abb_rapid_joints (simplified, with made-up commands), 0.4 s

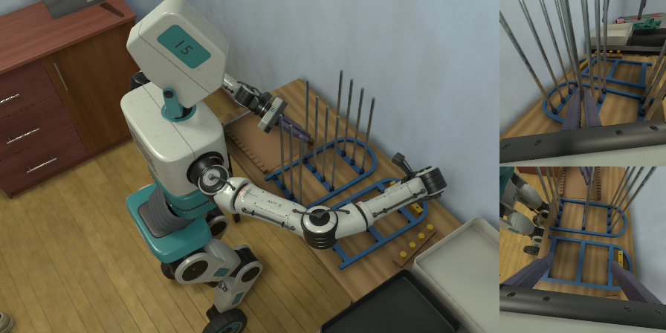R joints 108 68 -105 61 128 -97 -92, 476 -444 958, 2 54 -84, 100 -4 -1, 128. L joints 69 40 -94 116 25 -24 48, 480 -63 868, 45 -79 -42, -87 -50 0, 8. Torso joints 291. Base. Camera -246 -1008 2189, 29 56 -78, 84 -54 -8
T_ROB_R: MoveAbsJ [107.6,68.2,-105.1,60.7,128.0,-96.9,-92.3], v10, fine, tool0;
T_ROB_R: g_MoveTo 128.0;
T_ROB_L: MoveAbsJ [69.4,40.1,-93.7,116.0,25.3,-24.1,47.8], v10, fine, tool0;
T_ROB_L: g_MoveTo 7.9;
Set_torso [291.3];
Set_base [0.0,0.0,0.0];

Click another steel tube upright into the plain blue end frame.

T_ROB_L: MoveAbsJ [68.2,39.9,-93.5,115.2,24.4,-23.6,47.6], v20, fine, tool0;
T_ROB_L: g_MoveTo 0.0;
Set_base [0.0,0.1,0.0];
